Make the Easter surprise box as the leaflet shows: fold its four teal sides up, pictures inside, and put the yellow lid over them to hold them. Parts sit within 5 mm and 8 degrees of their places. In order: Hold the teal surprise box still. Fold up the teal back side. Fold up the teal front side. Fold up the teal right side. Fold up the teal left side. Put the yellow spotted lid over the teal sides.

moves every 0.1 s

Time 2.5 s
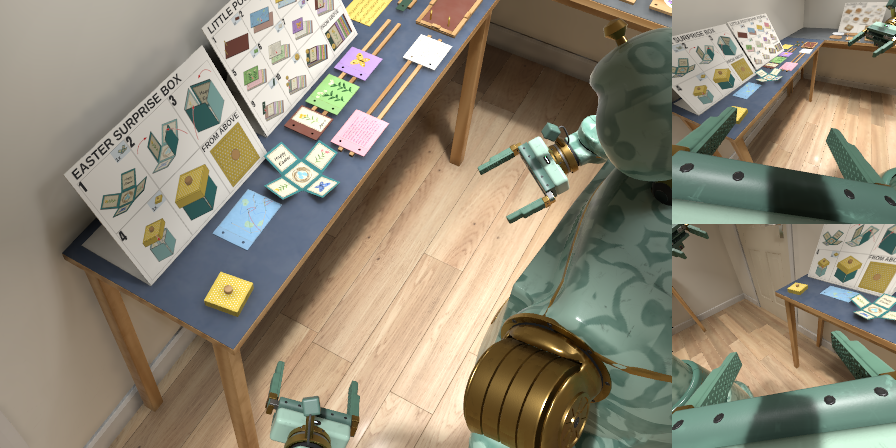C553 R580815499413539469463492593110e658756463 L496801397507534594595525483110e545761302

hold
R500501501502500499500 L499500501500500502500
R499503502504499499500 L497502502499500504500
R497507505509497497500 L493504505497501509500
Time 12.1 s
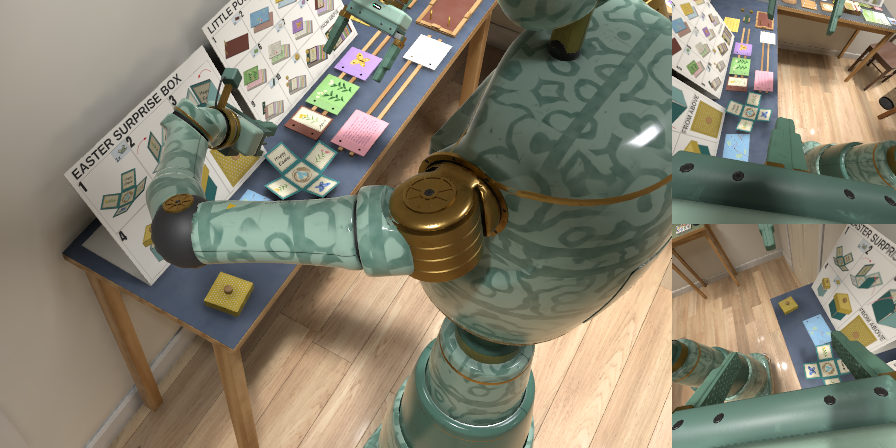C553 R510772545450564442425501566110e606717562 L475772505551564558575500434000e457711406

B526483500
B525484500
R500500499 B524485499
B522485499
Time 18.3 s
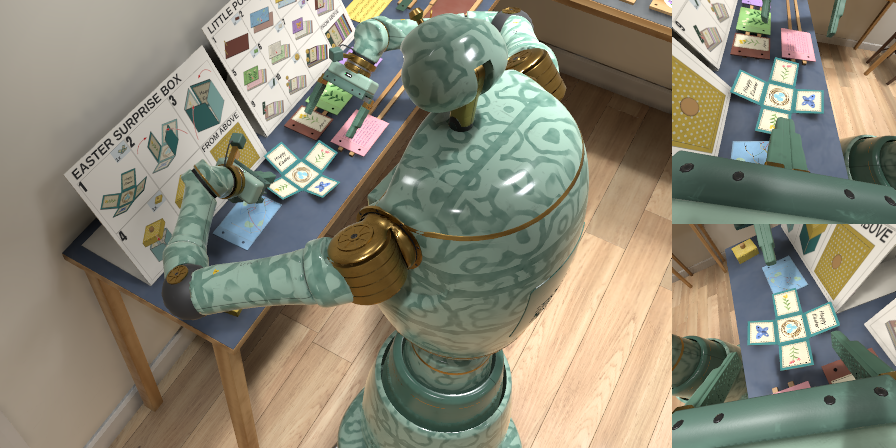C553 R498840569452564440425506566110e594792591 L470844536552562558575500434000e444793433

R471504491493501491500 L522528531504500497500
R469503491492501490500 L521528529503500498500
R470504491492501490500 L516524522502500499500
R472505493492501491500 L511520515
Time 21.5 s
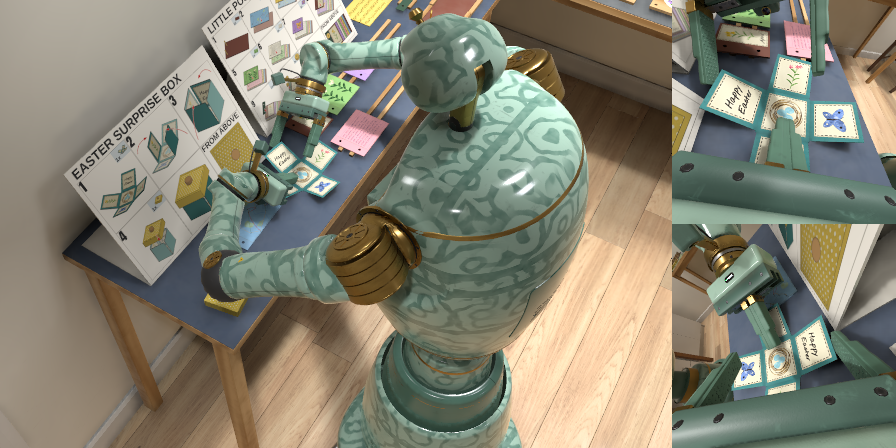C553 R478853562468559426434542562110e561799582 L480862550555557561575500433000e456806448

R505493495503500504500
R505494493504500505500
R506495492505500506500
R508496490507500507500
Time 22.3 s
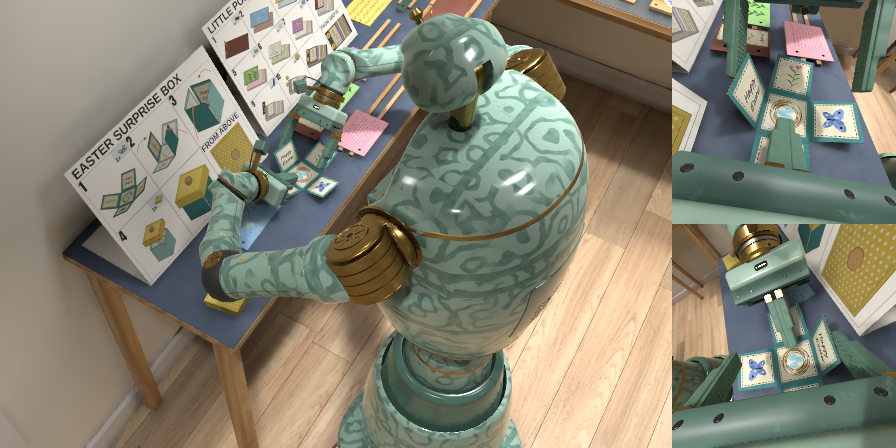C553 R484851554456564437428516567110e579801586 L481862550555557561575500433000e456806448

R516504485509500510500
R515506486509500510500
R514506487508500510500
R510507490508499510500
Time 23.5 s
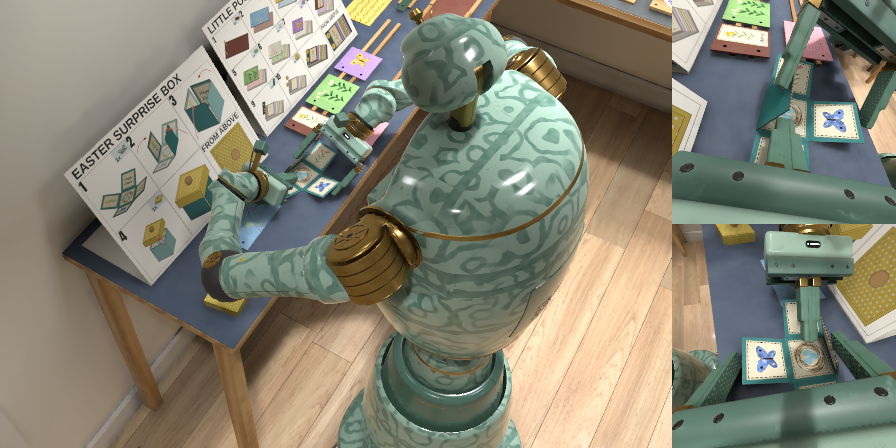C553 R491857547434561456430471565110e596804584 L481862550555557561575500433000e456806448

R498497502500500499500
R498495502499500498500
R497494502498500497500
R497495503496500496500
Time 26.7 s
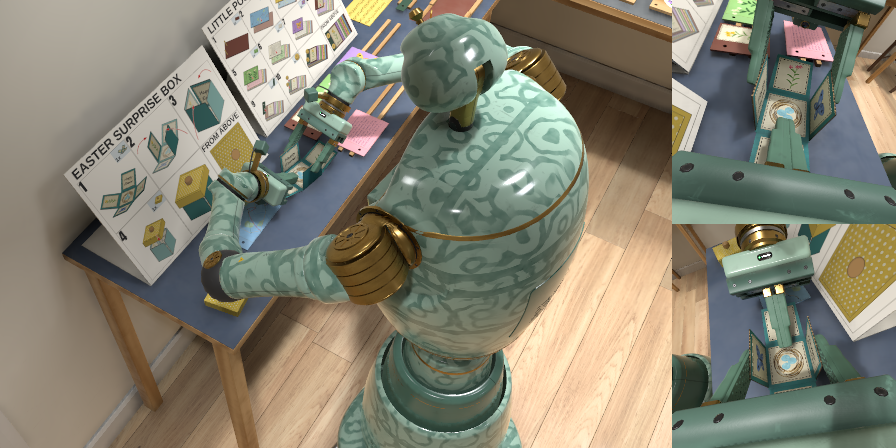C553 R484854555447563443426500568084e583803585 L481862550555557561575500433000e456806448

R504500503502500498538
R509500507
R513501512
R516500516500500499500
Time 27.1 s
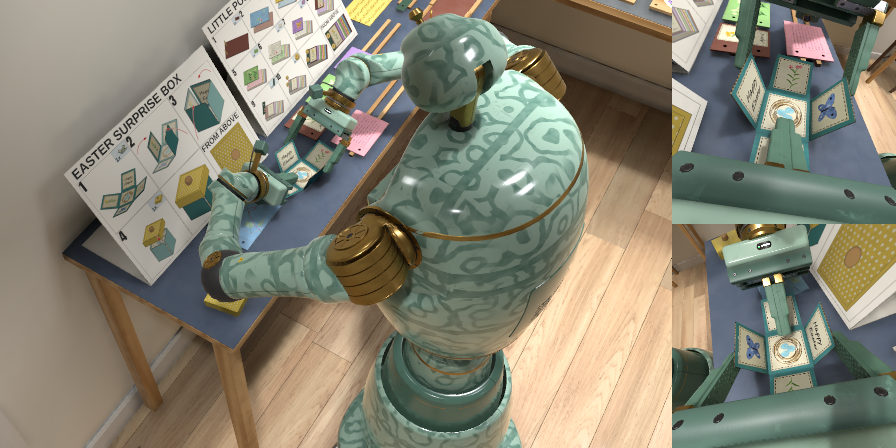C553 R488854558448565444426500568110e585801586 L481862550555557561575500433000e456806448

R518500518501500499500
R516499516502500498500
R513499513
R507500508501500499500
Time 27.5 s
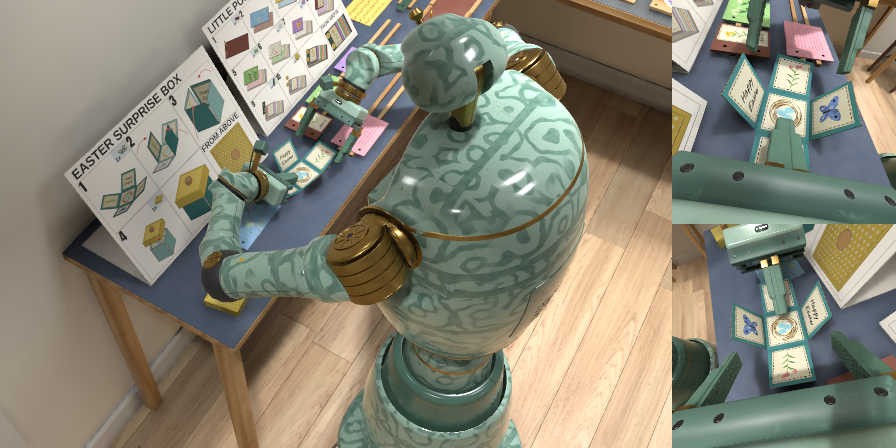C553 R494854565450567445427500568110e590799588 L481862550555557561575500433000e456806448

hold
hold
hold
R504500505501500499473
R509500510503500497460
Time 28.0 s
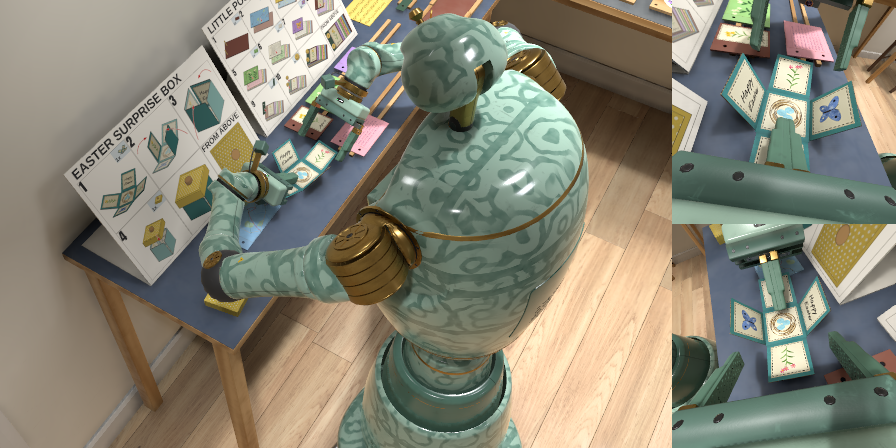C553 R495854566450568446427500568089e591798588 L481862550555557561575500433000e456806448

R514501516505500495460
R516502518507500494460
R515504518508500493460
R512505515508500492466
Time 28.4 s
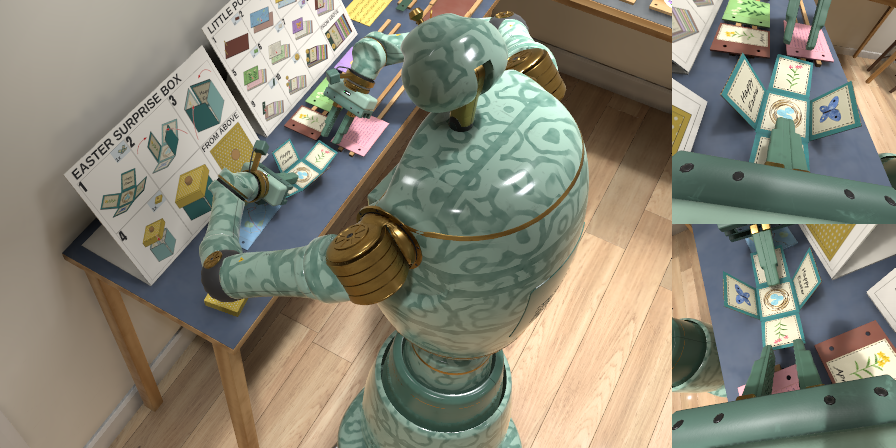C553 R500855573456576452427500568024e594794590 L481862550555557561575500433000e456806448

R509508510507500493500
R505509506506500494500
R500511499
R495511494
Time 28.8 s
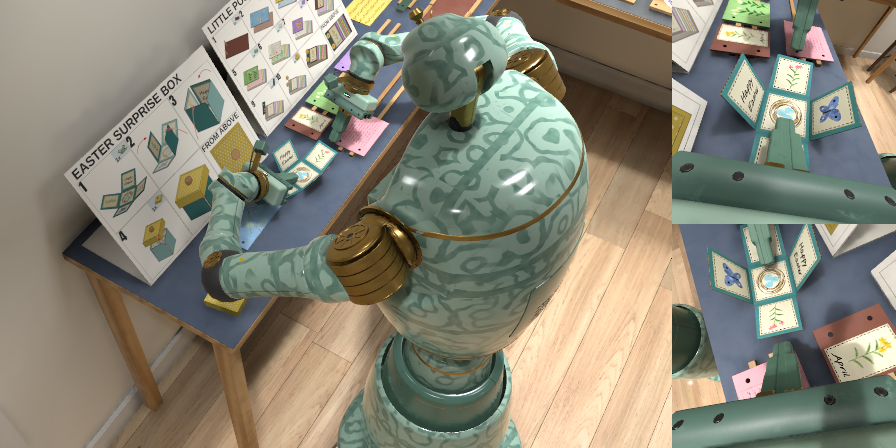C553 R502859575462583458427501568000e592793591 L481862550555557561575500433000e456806448

R494510493
R495508495
R496504495499500501500
R495500493497500503500
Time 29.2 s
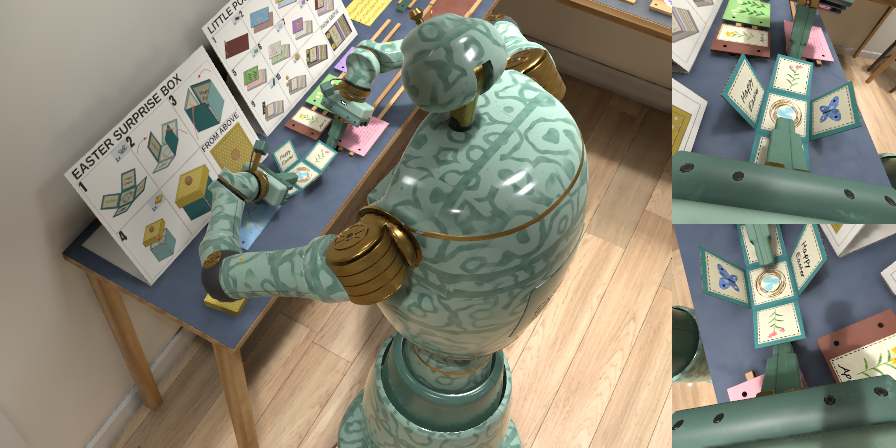C553 R500862573462582457426501568000e590795590 L481862550555557561575500433000e456806448

R494493492495500505500
R493488491494500506500
R492486490494500506500
R490486488495500505500
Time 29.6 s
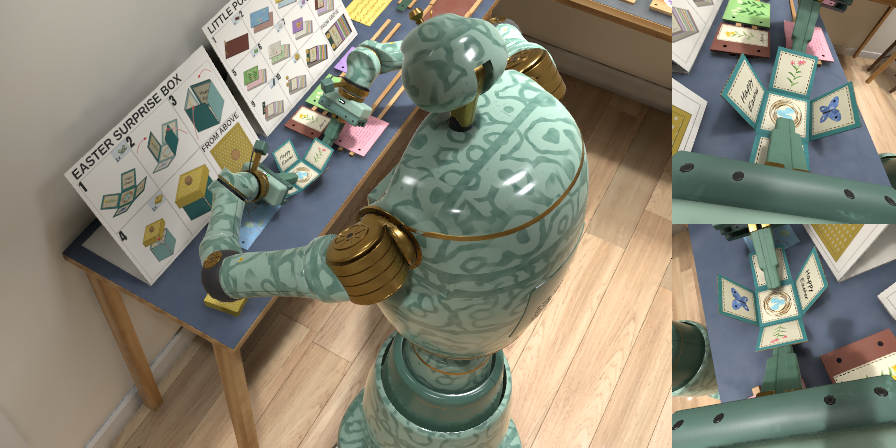C553 R497859569456576452427500568000e590796589 L481862550555557561575500433000e456806448

R488487486496500504500
R486489485497500503500
R485494483497500503500
R483499482497500503500
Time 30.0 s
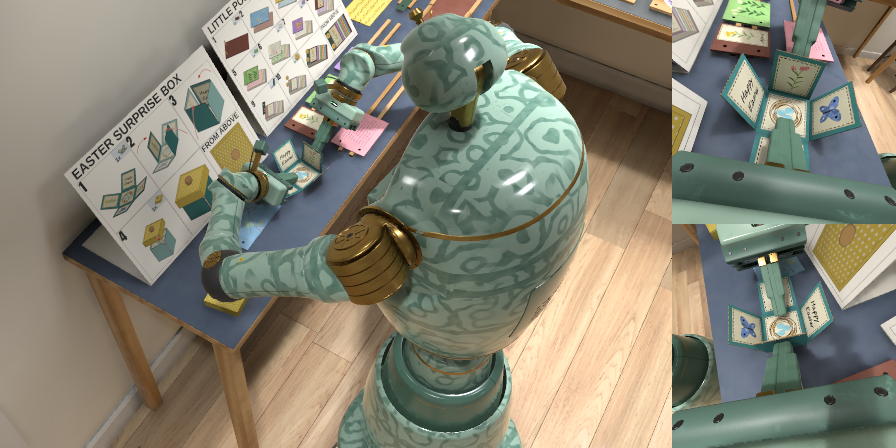C553 R491854562452571448426500568000e588798588 L481862550555557561575500433000e456806448

R485505483497500502500
R487509486497500502500
R491510490498500503500
R495509494498500503500 L500501499
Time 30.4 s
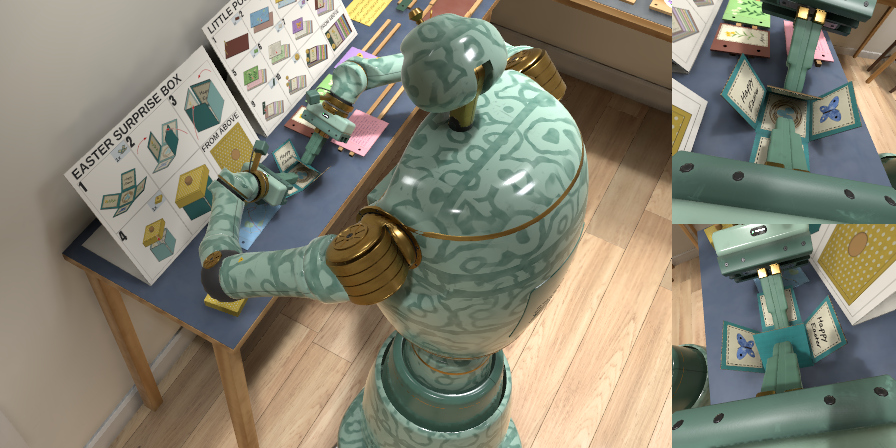C553 R486858557450567445426500568000e583802586 L481862550555557561575500433000e456806448

R497506497498500502500 L500499498
R499504499498500502500 L498496497499500501500
R500503499 L494491493498500502500
R500502499 L490487487497500503500
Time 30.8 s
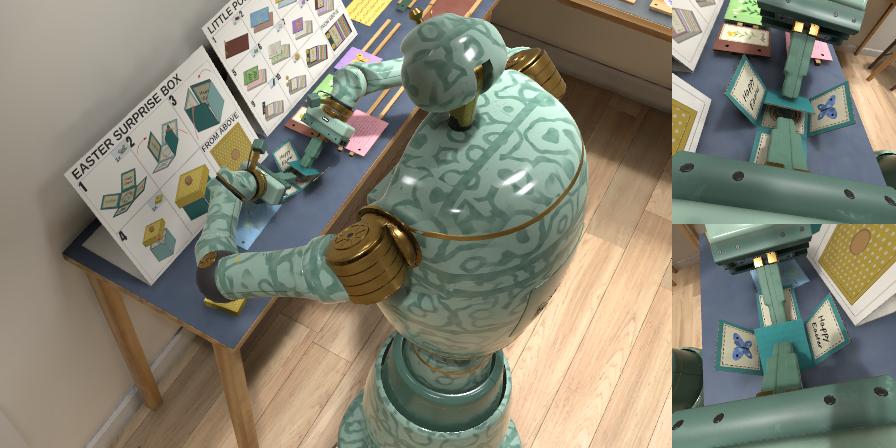C553 R485860556449565444426500567000e583804584 L479860548554559560575500434000e454805447

R499502499 L483484479495500504500
R499502499 L478483475494500506500
R499502499 L477486475493500507500
R500502499 L481493478492500507500
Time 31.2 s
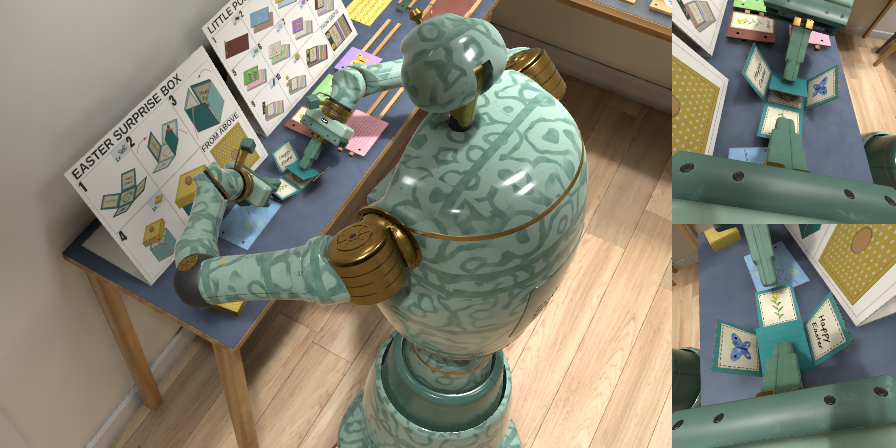C553 R485861556449565444426500567000e583805584 L470854538548568555575501434000e447796439

L486505484492501506500
R500501499 L491515489493501506500
R500502499 L496518495495500504500
R500502499 L499516499497500503500
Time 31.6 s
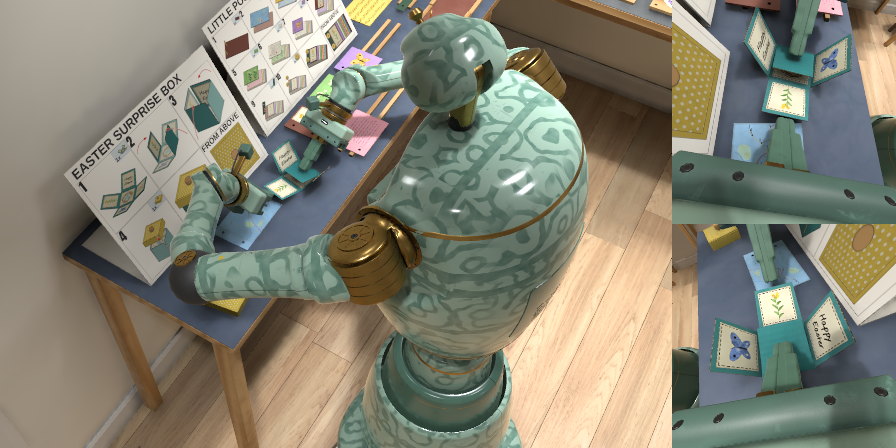C553 R485861556449565444426500567000e583805584 L467860534543576549575500434000e445793439

R500502499 L504510504
R499502499 L506503506
R500502499 L507497508
L508493509501500499500
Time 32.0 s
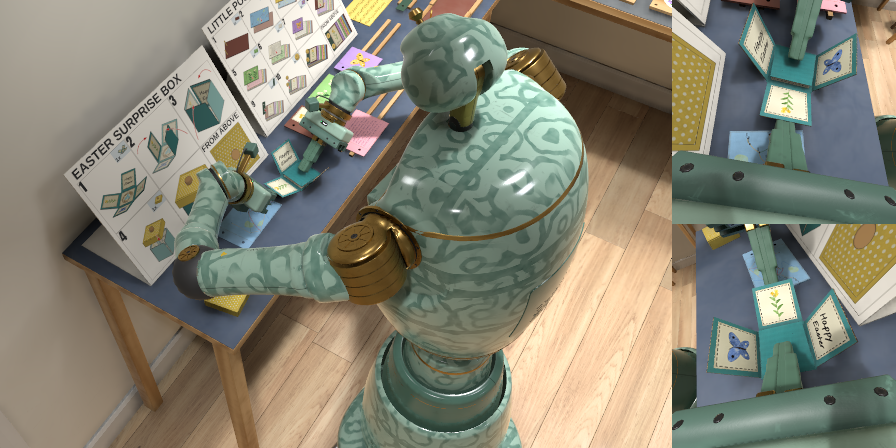C553 R485862556448565444426500567000e582806583 L469861537543577548574500433000e446794442

L510489510502500498500
L511487510502500498500
L512487513503500498500
L514489515503500497500
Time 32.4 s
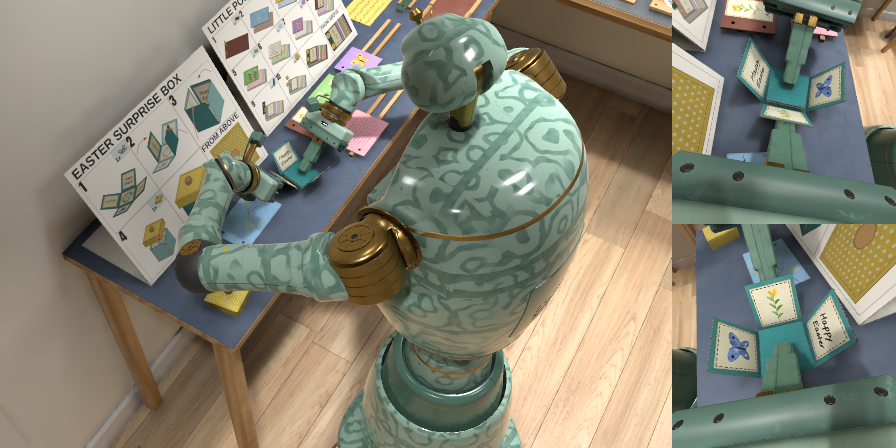C553 R485862556448565444426500567000e582806583 L474856542545573551575500433000e447793445

L515492516503500497500
L515496516503500497500
L515502516503500497500
L514507515503500498500
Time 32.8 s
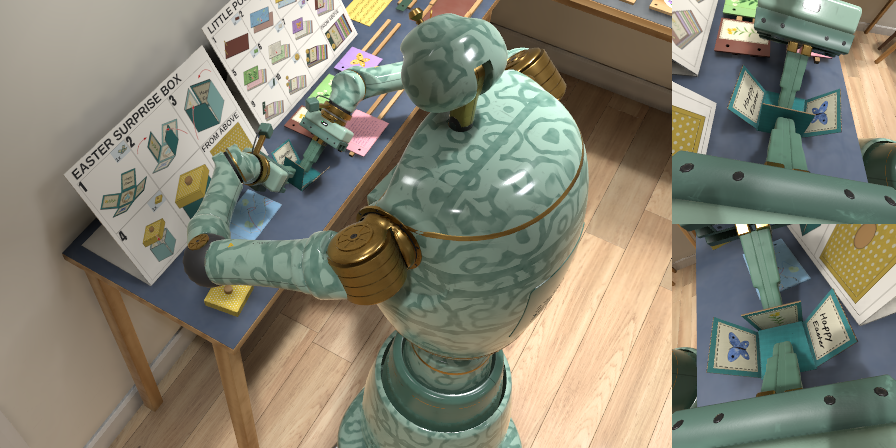C553 R485862556448565444426500567000e582806583 L480855549548569553574500433000e449796449

L511507512503500498500
L508505507
R499501499499500500500 L502503501
L497500495
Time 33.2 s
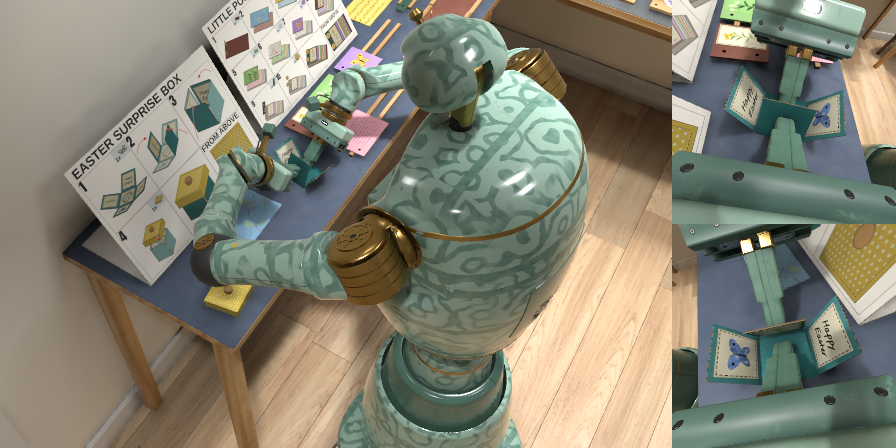C553 R485862556448564443426501568000e582805583 L482857551549568555574500433000e452798451

L490497488
L483494482499500501500
R500500500 L484498482498500501500
R501498500 L487503485498500501500
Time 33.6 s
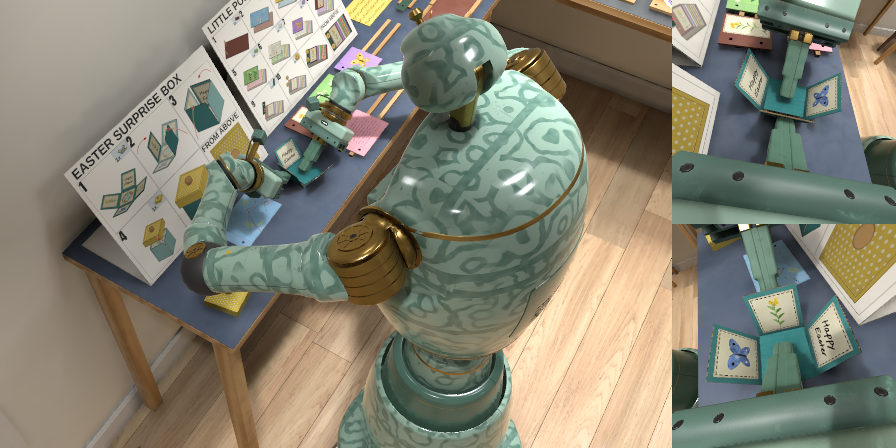C553 R485862556448564443426501568000e582806583 L476856544548569554575500433000e449796446

R502494502 L489505488499500501500
R503490504 L490503488
R505489505 L490496488501500500500
R506491506 L491488488501500499500
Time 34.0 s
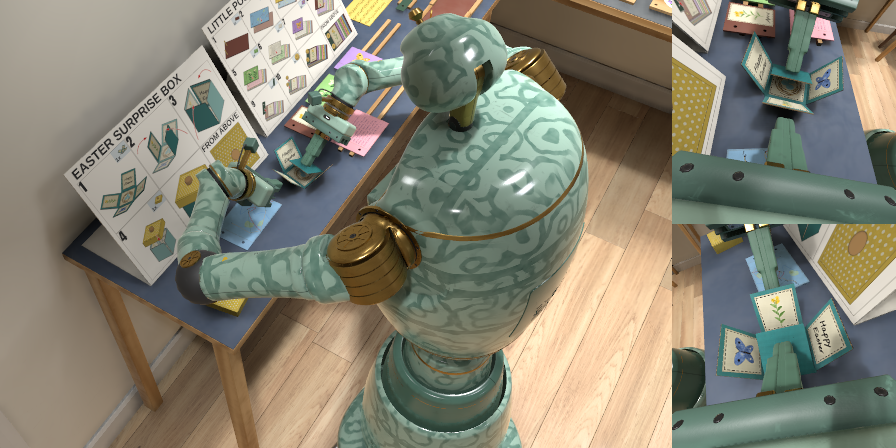C553 R487858557448564443426500568000e584804585 L471856539548569554575500434000e447796441

R508492508 L491481490502500498500
R509494510 L493478492502500498500
R509496510 L494473493502500498500
R509499509 L496469494
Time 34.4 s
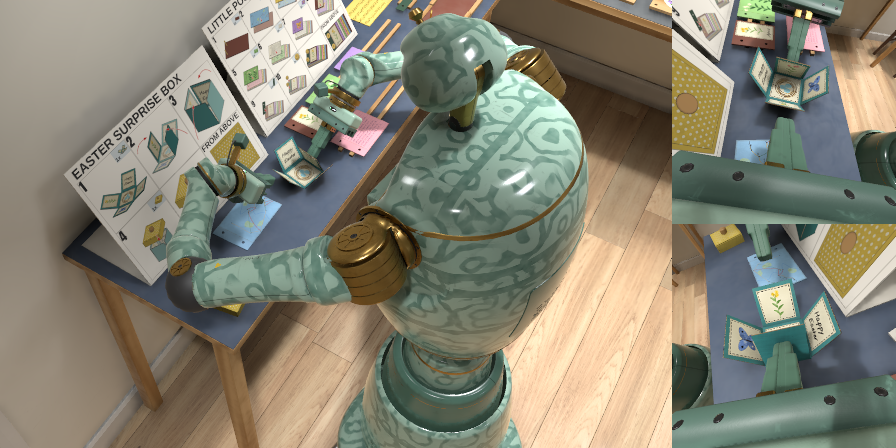C553 R490856562448564443426500568000e587802586 L468846536549567556575500434000e444793435

R509499509 L497467495501500498500
R510498510500500500510 L498469497
R512490511500500500508 L498477497501501499500
R513481512500500500514 L499485498
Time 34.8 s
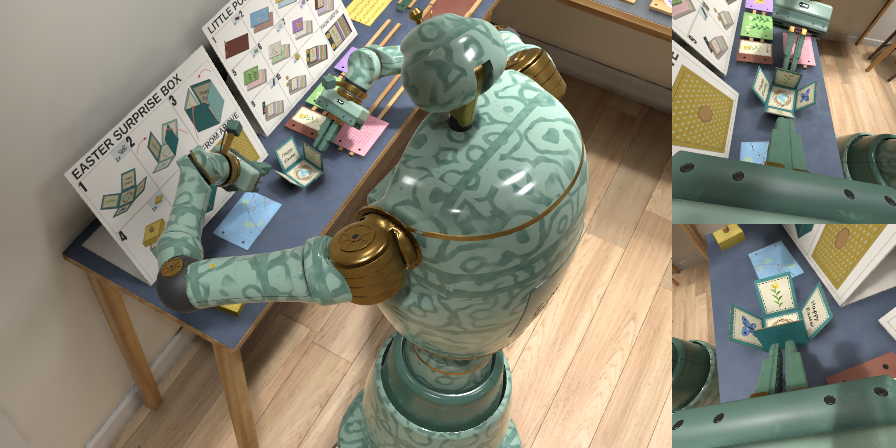C553 R494854566448564444426500568009e591800587 L467835535550565557575500433000e442787432

R513474513 L500493499
R512471513500500500540
R512468513500500500540
R512467512500499500540
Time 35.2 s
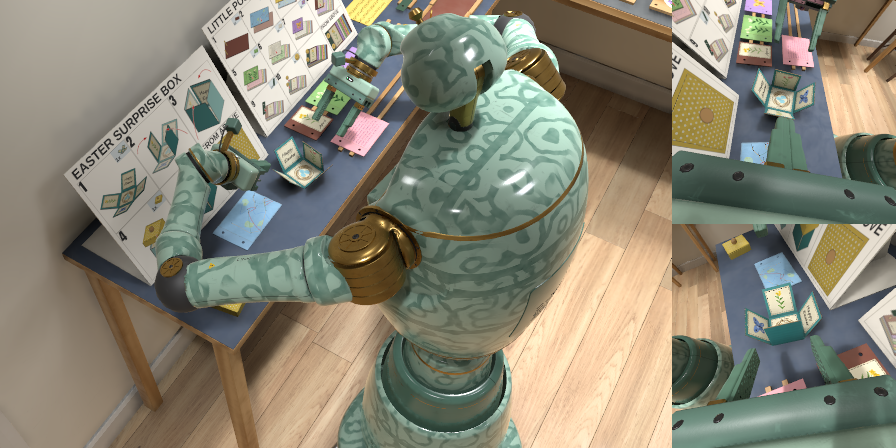C553 R499843571448564444427500568063e597793590 L467834535551565557574500433000e441786432

R509471509500499500540
R506479506500500500517
R503489503
R502496501
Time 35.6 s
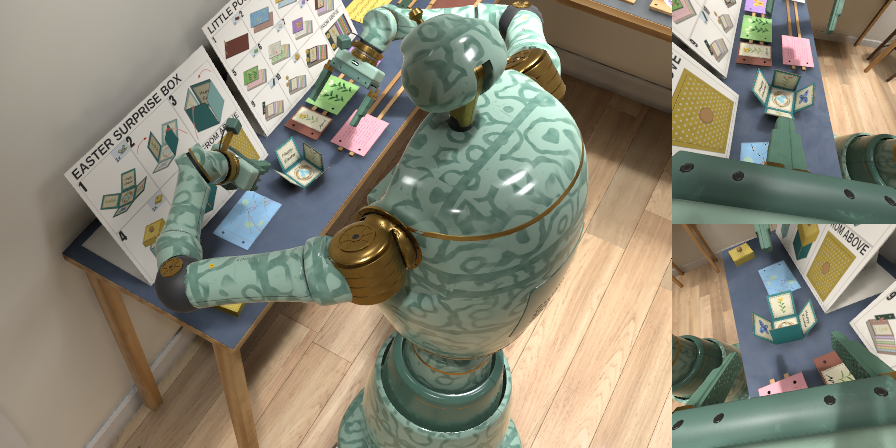C553 R501834574448564444427500568110e600789592 L467834535551565557574500433000e441787432

hold
hold
R500501499 L498500493500499500500
R499503498 L494502484500499500510
R498506497499500500500 L488504469500498500500
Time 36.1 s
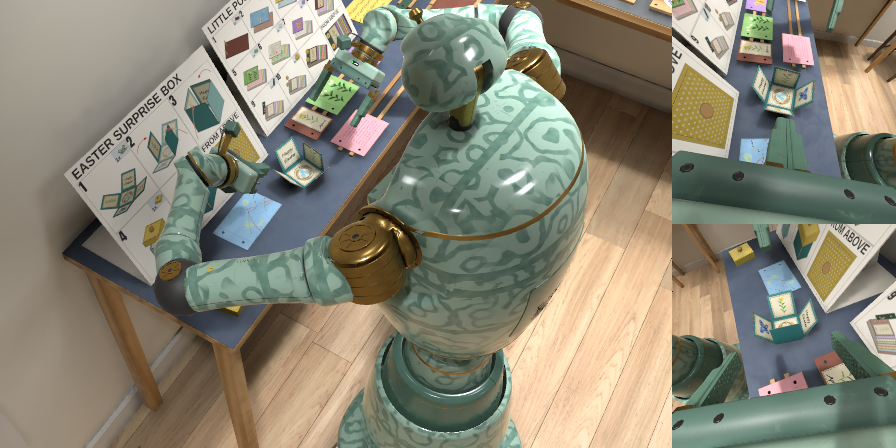C553 R501834574448564444426500568110e600789592 L467834533550565557575500434000e441786429

R498508497499500501500 L484505458500498500507
R498511497499500501500 L482506451500498500500
R497513497499500501500 L481506448500498500507
R496515496499500501500 L480507447499497500500
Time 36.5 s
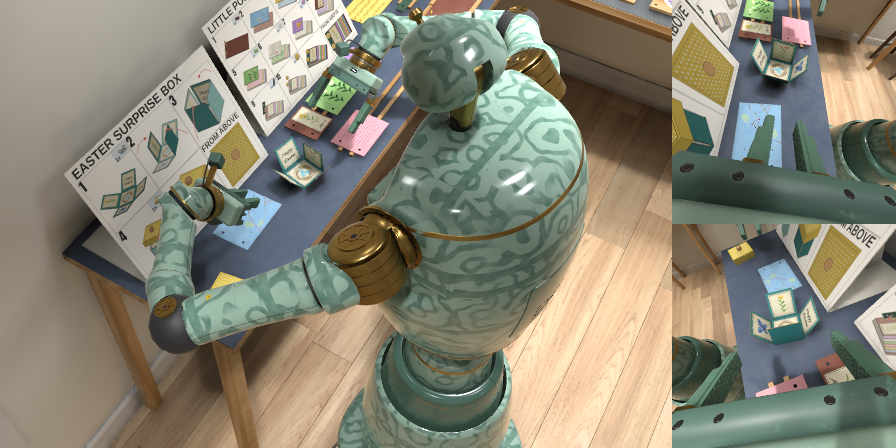C553 R500839573447563442426500568110e599792591 L459837513548565559577500437024e442785410

R496516495498500502500 L479507447499497500508
R496516495498500502500 L480507447499498500500
R496516495498500502500 L480507448500498500507
R496516496 L480507449500498500500
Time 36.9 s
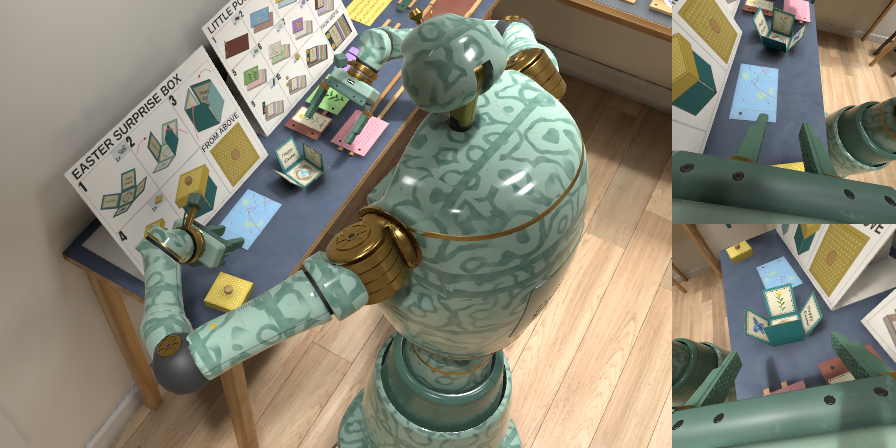C553 R498846571446560441426500567110e597796589 L450840491545566560580500440039e447781392

R496517495499500502500 L481507451499497500506
R497515495498500502500 L485509459
R497514496 L491513470500498500500
R497512498499501501500 L498517487
